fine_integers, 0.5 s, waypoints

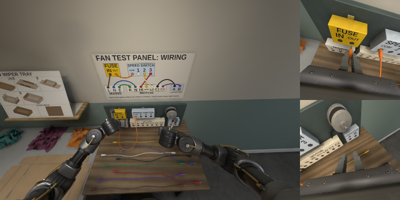R 522 -131 1055, 67 -23 -71, -33 -95 0, 21. L 600 214 1043, 71 2 -70, 3 -100 0, 10. Base. Head 0 40. Camera 135 -2 1642, 77 0 -64, 0 -100 0
52236,-13054,105465,27554,-4631,11404,2053,59986,21373,104272,-28873,-456,-12020,1047,0,0,0,2,6990

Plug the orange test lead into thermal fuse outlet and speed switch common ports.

52114,-13875,105369,27471,-4689,11392,2053,59990,21483,104261,-28991,-519,-11932,3,39,0,-3,6,6991
